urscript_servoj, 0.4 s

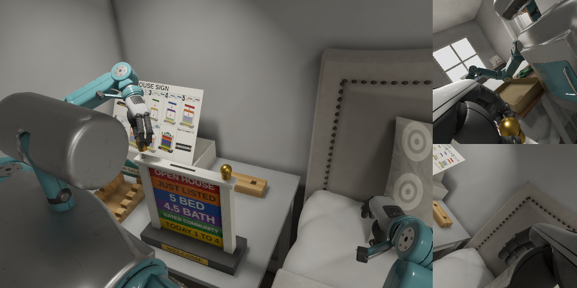R joints 36 51 15 101 79 -81 -22, 537 -404 1036, 32 19 -93, 79 48 37, 49, tips 15 15 124, 24 78 125, 7 78 126. L joints 93 56 -63 90 144 -94 -53, 416 215 1101, -30 -29 -91, 19 92 -35, 22, tips 15 -28 124, 24 -66 125, 6 -64 125. Torso joints 252. Base. Camera -51 -478 1613, 63 55 -55, 63 -78 -6
servoj([0.6316, 0.8839, 0.2600, 1.7628, 1.3785, -1.4155, -0.3925]) # right
rq_move(126) # right
set_thumb([0.015, 0.015, 0.124]) # right
set_index([0.024, 0.078, 0.125]) # right
set_middle([0.007, 0.078, 0.126]) # right
servoj([1.6284, 0.9783, -1.1010, 1.5682, 2.5139, -1.6462, -0.9229]) # left
rq_move(196) # left
set_thumb([0.015, -0.028, 0.124]) # left
set_index([0.024, -0.066, 0.125]) # left
set_middle([0.006, -0.064, 0.125]) # left
set_torso([0.252])
set_base([0.000, 0.000, 0.0000])

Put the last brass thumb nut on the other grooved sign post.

rq_move(125) # right
set_index([0.023, 0.079, 0.125]) # right
set_middle([0.007, 0.079, 0.126]) # right
servoj([1.6206, 0.9750, -1.0997, 1.5670, 2.5230, -1.6652, -0.9339]) # left
rq_move(235) # left
set_thumb([0.017, -0.046, 0.119]) # left
set_index([0.023, -0.056, 0.122]) # left
set_middle([0.006, -0.057, 0.122]) # left
set_base([0.000, 0.000, -0.0001])
